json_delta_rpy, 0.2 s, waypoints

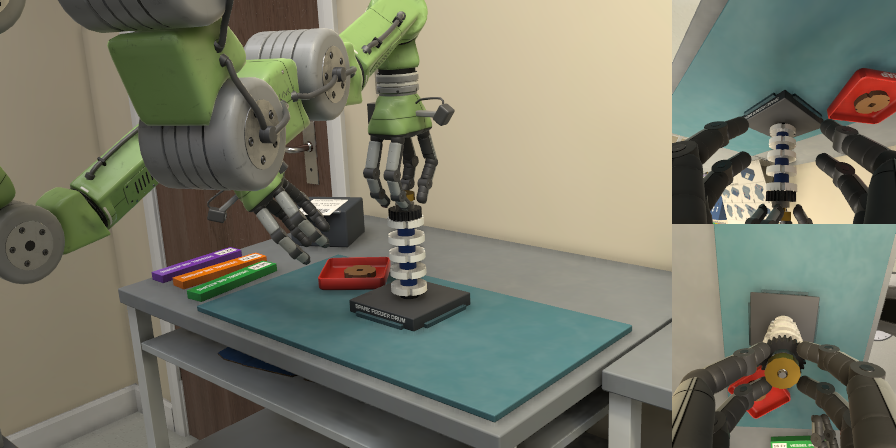R 585 4 1066, 0 0 -100, -100 -9 0, 24, tips 19 -20 147, 18 20 147, -18 20 147, -18 -20 147. L 487 101 1009, 44 -43 -79, 69 72 0, 65, tips 18 40 146, 18 -40 147, -18 -40 147, -18 40 147. Base. Camera -279 -789 1353, 65 71 -27, 72 -69 -7

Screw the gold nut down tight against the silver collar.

{"right": {"position": {"x": 0.6, "y": 0.0, "z": -0.8}, "rotation": {"roll": 0.0, "pitch": 0.1, "yaw": 28.5}, "grip": 0.18, "thumb": {"thumb_x": -0.1, "thumb_y": 0.7, "thumb_z": -0.1}, "index": {"index_x": 0.0, "index_y": 0.2, "index_z": 0.3}, "middle": {"middle_x": 0.0, "middle_y": -0.1, "middle_z": 0.0}, "ring": {"ring_x": 0.0, "ring_y": -0.2, "ring_z": 0.5}}, "left": {"position": {"x": 0.3, "y": 0.1, "z": -0.1}, "rotation": {"roll": 0.1, "pitch": 0.0, "yaw": 0.0}, "thumb": {"thumb_x": 0.0, "thumb_y": 0.5, "thumb_z": 0.0}, "index": {"index_x": 0.0, "index_y": 0.3, "index_z": 0.0}, "middle": {"middle_x": 0.0, "middle_y": 0.2, "middle_z": 0.1}, "ring": {"ring_x": 0.0, "ring_y": -0.1, "ring_z": 0.1}}, "base": {"forward": -0.1, "left": 0.0, "turn_left": 0.0}}
